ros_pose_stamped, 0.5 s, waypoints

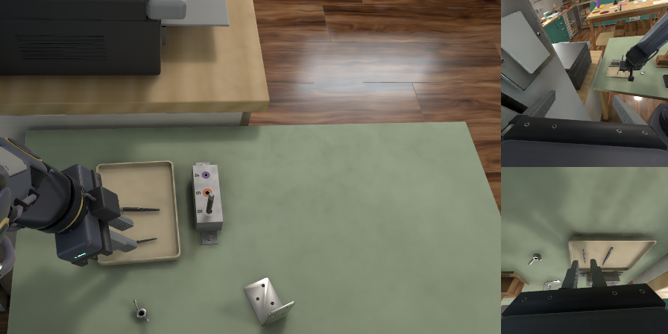R 319 -404 41, 14 -49 -86, 96 27 0, 22. L 362 21 343, 48 -72 -51, -88 -38 -29, 110. Camera 5 -479 765, 51 -12 -85, 1 -99 14
right_pose: {position: {x: 0.3193, y: -0.4043, z: 0.0413}, orientation: {x: 0.583, y: 0.767, z: -0.160, w: 0.213}}
right_gripper: {position: 0.0215}
left_pose: {position: {x: 0.3621, y: 0.0208, z: 0.3429}, orientation: {x: 0.685, y: -0.532, z: 0.472, w: 0.156}}
left_gripper: {position: 0.1100}

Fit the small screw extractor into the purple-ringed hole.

right_pose: {position: {x: 0.3200, y: -0.4044, z: 0.0200}, orientation: {x: 0.583, y: 0.768, z: -0.160, w: 0.213}}
left_pose: {position: {x: 0.3628, y: 0.0202, z: 0.3427}, orientation: {x: 0.685, y: -0.533, z: 0.472, w: 0.156}}
